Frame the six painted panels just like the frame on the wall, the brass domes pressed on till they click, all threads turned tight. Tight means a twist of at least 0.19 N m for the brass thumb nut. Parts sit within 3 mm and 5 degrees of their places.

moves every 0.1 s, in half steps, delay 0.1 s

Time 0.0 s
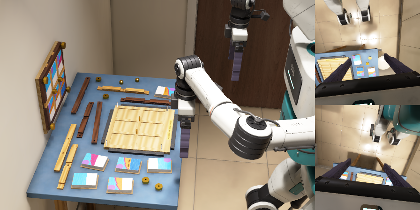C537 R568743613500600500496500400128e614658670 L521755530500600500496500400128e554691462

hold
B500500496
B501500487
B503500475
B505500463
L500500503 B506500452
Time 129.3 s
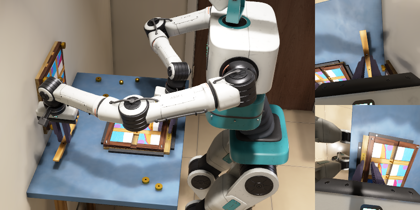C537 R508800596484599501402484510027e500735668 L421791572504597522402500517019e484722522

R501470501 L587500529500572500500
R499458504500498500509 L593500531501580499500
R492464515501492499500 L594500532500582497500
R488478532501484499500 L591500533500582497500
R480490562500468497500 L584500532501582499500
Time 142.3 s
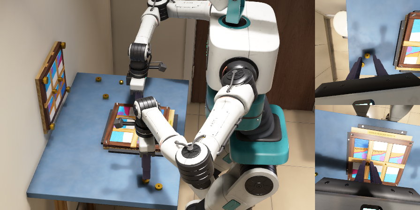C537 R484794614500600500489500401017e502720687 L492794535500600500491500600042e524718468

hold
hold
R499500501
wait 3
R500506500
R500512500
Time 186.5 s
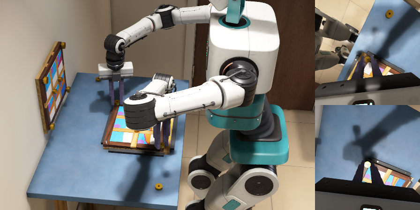C537 R462798635500600500600500508022e509733693 L505798573500600500411500454022e489706504

R500498500500402500500 L500500500500402500500
R500500500500388500500 L501500499500388500500e504516493
R500500500500384500500 L500500500500384500500
R500500500500384500500 L500500500500384500500
R500500500500384500500 L500500500500384500500
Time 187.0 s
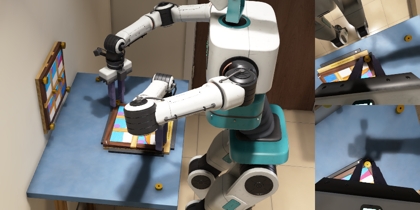C537 R462798635500600500559500580033e508730694 L505798573500600500476500403033e490710502

R499500501500384500500 L500500500500384500500e504516493
R500500500500384500500 L500500500500384500500
R500500500500384500500 L499500501500384500500
R500500500499384499500 L500500500500384500500
R500500500499384499500 L500500500500384500500e505518494
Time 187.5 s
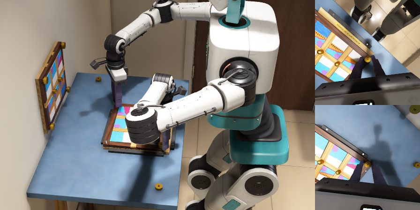C537 R462798635500600500454500589033e507727694 L505798573500600500577500436033e491716500

R500498500500384500500 L500500500500384500500
R500500500500384500500 L500500500499384501500
R500500500500384500500 L500500500499384501500e504520498
R499500501500384500500 L501500501500384500500
R500500500500384500500 L500500500500384500500
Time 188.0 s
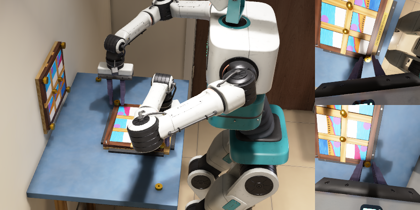C537 R462798635500600500400500498033e507724695 L505798573500600500591500540033e492722499

R500500500500384500500 L500502500500384500500e507520498
R500500500500384500500 L500500500499384501500
R500500500501384499500 L500500500499384501500
R500500500501384499500 L500500500500384500500e507520498
R500500500500386500477 L500500500500386500477
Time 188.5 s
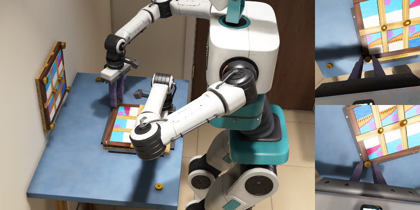C537 R462798635500600500457500410033e506721695 L505798573500600500504500600033e494728499

R500500500500394500500 L500500500500394500500
R500500500500408500500 L501500501500408500500
R500500500500446500500 L500500500499446501500
R500500500500482500500 L500500500
L500500500500498500500
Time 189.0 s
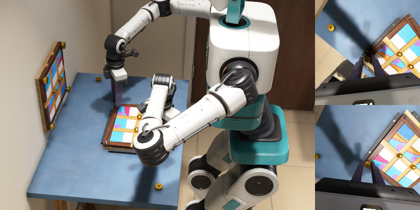C537 R462798635500600500541500409024e506720695 L505798573500600500426500568033e496733498

hold
hold
hold
R500500500500540500500 L500500500500540500500e496486499
R500500500500580500500 L500500500500580500500
R500500500500602500500 L500500500500602500500
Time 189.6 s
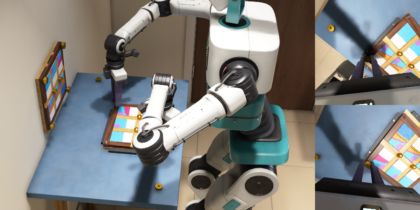C537 R462798635500600500531500405024e506720695 L505798573500600500434500576024e496732498

R500500500500612500500 L500500500500612500500
R500500500500616500500 L500500500500616500500e490474502
R500500500500616500500e500502500 L500500500500616500500
R500500500500616500500 L500500500500616500500
R500500500500616500500 L500500500500616500500
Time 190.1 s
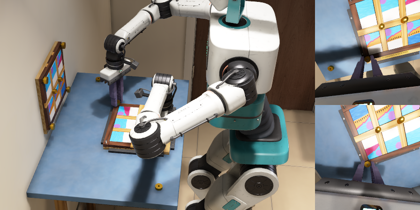C537 R462798635500600500433500426024e506722694 L505798573500600500533500594024e493726499

R500500500500616500500 L500500500500616500500
R500500500500616500500 L500500500500616500500e493474502
R500500500500616500500 L500500500500616500500
R500500500500616500500 L499500499500616500500
R500500500501616501500 L499500499499616499500
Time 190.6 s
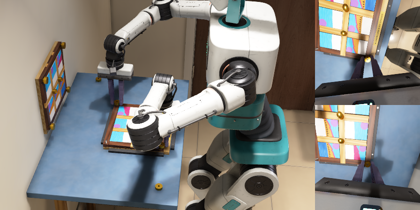C537 R462798635500600500404500527024e507724694 L505798573500600500599500513024e492720500

R500500500501616501500 L499500499499616499500
R500500500500618500500 L499500499500616500500e495476506
R500500500500618500500 L499500499500616500500
R500500500501616501500 L499500499500616500500
R500500500501616501500 L499500499500616500500
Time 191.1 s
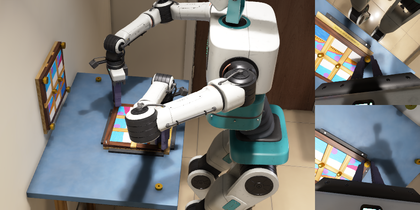C537 R462798635500600500482500598024e508727694 L505798573500600500555500417024e490714501

R500500500500616500500 L499500499500616500500e495476512
R500500500500616500500 L497500500500618500500
R500500500500616500500 L497500500500616500500
R500500500500614500510 L497500500501614501510
R500500500500606500500 L497500500501606501509
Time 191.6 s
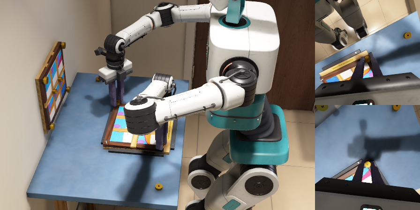C537 R462798635500600500580500560024e509731694 L505798573501600500449500414024e489709503

R500500500500586500500 L497500500500586500500e496480507
R500500500500516500500 L501500501500518500500
R500500500500444500500 L501500501500446500500
R500500500500406500500 L501500499500408500500
R500500500500392500500 L500500500500394500500
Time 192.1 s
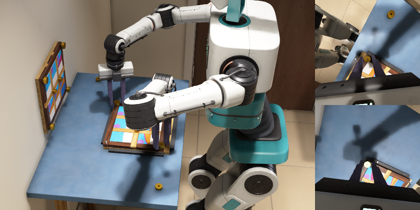C537 R462798635500600500596500527034e509732693 L505798573500600500421500438033e489707503

R500500500500390500500 L500500500500390500500e504518493
R500500500500388500500 L500500500500390500500
R500500500500388500500 L500500500500392500500
R500498500500388500500 L500500500500392500500
R500500500500388500500 L500500500500390500500e504516496
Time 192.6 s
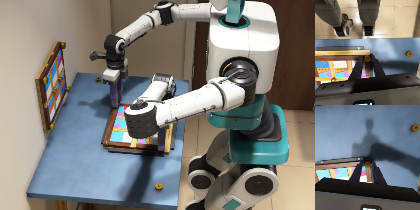C537 R462798635500600500524500597034e508729694 L505798573500600500512500401033e490712501

R500500500500388500500 L500500500500390500500
R500500500500388500500 L500500500500390500500
R500500500500388500500 L500502500500390500500e504518498
R500500500499388499500 L500500500500390500500
R500500500499390499500 L500500500500390500500
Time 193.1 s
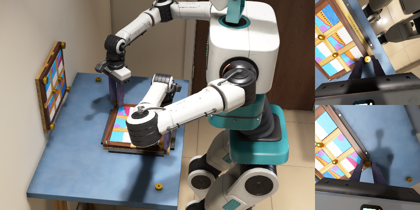C537 R462798635500600500426500567034e507725694 L505798573500600500592500462033e491717500

R500500500500390500500 L500500500500392500500
R500500500500388500500 L500500500499392501500e501512499
R500500500500388500500 L500500500500390500500
R500500500500388500500 L500500500500390500500
R500500500500388500500 L500500500500390500500
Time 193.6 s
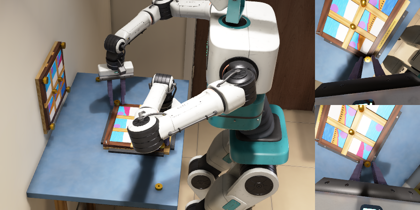C537 R462798635500600500405500468034e507723695 L505798573500600500579500561033e493722499

R500500500500390500476 L499500501500392500477
R500500500500398500500 L500500500500400500500
R500500500500412500500 L501500499500414500500e504510501
R500500500500448500500 L500500500500450500500
R500500500501482499500 L500500500500484500500
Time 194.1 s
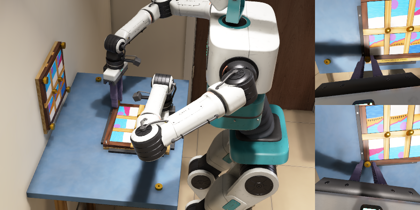C537 R462798635500600499474499403030e506721695 L505798573500600500495500600024e495728498

hold
hold
hold
hold
R500500500500540500500 L501500501500538500500
R500500500501580501500 L501500501500578500500
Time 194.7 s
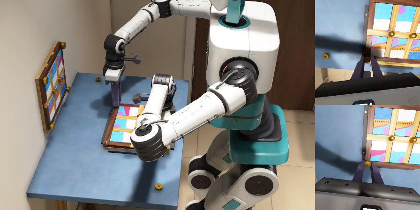C537 R462798635500600500478500402024e506721694 L505798573500600500492500600023e495728498

R500500500501600501500 L500500500500598500500
R500500500500608500500e501502501 L500500500500606500500
R500500500500614500500 L501500499500610500500
R500500500500614500500 L501500499500612500500e492474503
R500500500500614500500 L501500499500612500500
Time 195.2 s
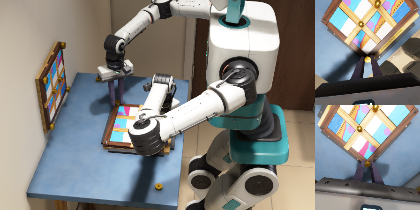C537 R462798635500600500406500466023e506722694 L505798573500600500578500563023e493724499

R500500500500614500500 L500500497500610500500
R500500500500616500500 L500500497500610500500
R500500500501616501500 L499500499499612501500
R500500500501616501500 L499500501499612501500e491474508
R500500500501616501500 L499500501500612500500
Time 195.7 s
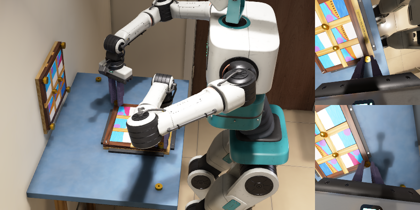C537 R462798635500600500426500567024e507725694 L505798573500600500593500463022e491718500

R500500500500616500500 L500500500500612500500
R500500500499614501500 L500500500500614500500
R500500500500616500500 L500500500500616500500
R500500500500616500500 L500500500500614500500e495476509
R499500499500608500500 L500500500500604500500
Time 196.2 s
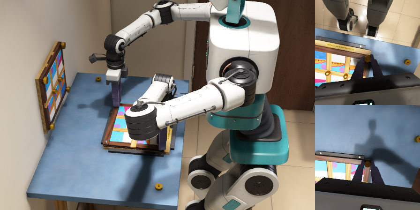C537 R462798635500600500525500597025e508728694 L505798573500600500513500401024e490713501

R501500499500592500500e501504499 L500500500499588499500
R501500499500554500500 L500500500500554500500
R499500499500520500500 L500500500500522500500
hold
hold
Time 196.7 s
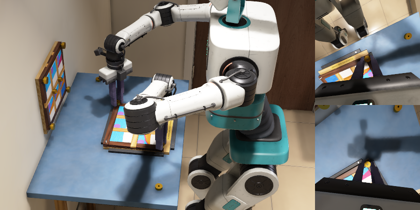C537 R462798635500600500571500570023e508730694 L505798573500600500462500408023e489709502

R499500499500516500500 L500500500500516500500
R499500499500532500500 L501500499500530500500
R499500499500536500500 L501500499500536500500
R499500499500534500500 L500500500500534500500
R499500499500522500500 L500500500500520500500
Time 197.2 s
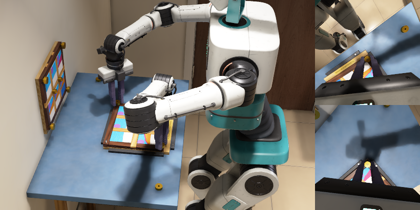C537 R462798635501600500584500554024e508730694 L505798573500600500443500418024e489708502

hold
L500500500500502500500
hold
L500500500500504500500
L500500500500514500500
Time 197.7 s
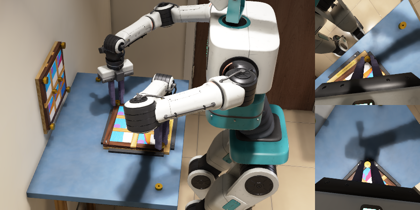C537 R462798635501600500587499549024e508731694 L505798573500600500438500421024e489708503

L500500500500528500500
L500500500500534500500
L500500500500532500500
L500500500500518500500
hold
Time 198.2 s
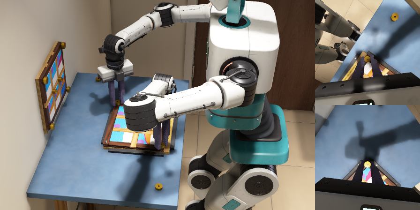C537 R462798635501600500587499549024e508731694 L505798573500600500421500439022e489707503

hold
L500500500500516500500
L500500500500530500500
L500500500500536500500
L499500499500536500500
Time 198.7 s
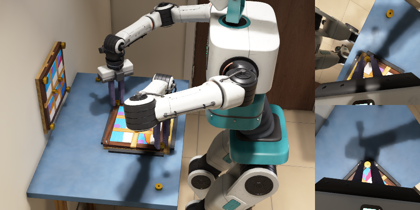C537 R462798635501600500587499549024e508731694 L505798573500600500413500450023e489707503

L499500499500522500500
hold
L500500500499504501500
hold
L500500500500502500500
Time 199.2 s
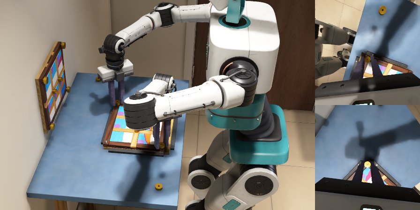C537 R462798635501600500587499549024e508731694 L505798573500600500408500462023e489706503

hold
R499500499499500501510 L500500500500502500510
R499500499499500501509
hold
hold
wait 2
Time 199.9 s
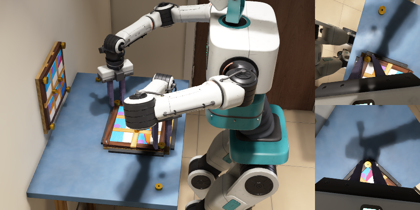C537 R461798635500600499587500549033e508731694 L505798573500600500407500463033e489706504

hold
R501496501 L500494500
R500488500 L500486500
R500474500 L499474499
R500466500501498499500 L498466496500496500509
R498470506500492500500 L499472480499486499500
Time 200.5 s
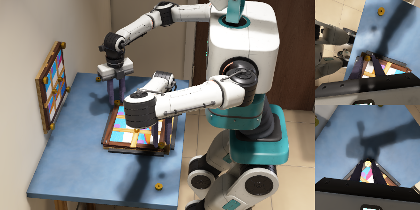C537 R462796635500600499587500549033e508730694 L505795573500600500407500463033e489704503

R495480512500480500509 L499484456497472497500e524482457
R489490525500460500500 L497496425497452497500
R483496538500442500500 L495504397496434496500
R479500545500430500500 L496510381493424493500
R476500548500422500500 L497512380493420493500
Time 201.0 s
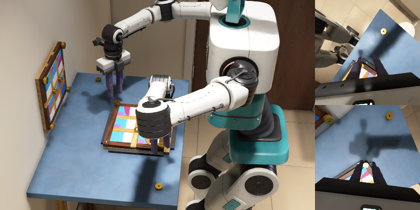C537 R459791640500600500569500572041e509726697 L504791557503600498426501432042e500702486

R475500550500418500500 L496512390495426493500
R476500551501418501500 L497512407497438495500
R476502551501418501500 L498508439496460496500
R476500551500418500500 L498504469497480497500
R475500553500418500500 L498502487499492499500
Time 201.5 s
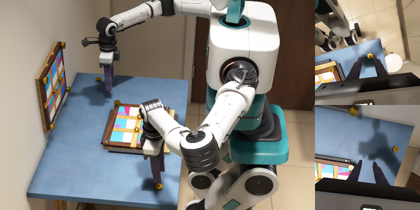C537 R453791654500600500500500600042e511723701 L503794530510600499479501402042e527706465

R476500551500418500500 L500500497
R478500550500418500500
R476502551500418500500
R475504550500418500500
R475506550500418500500
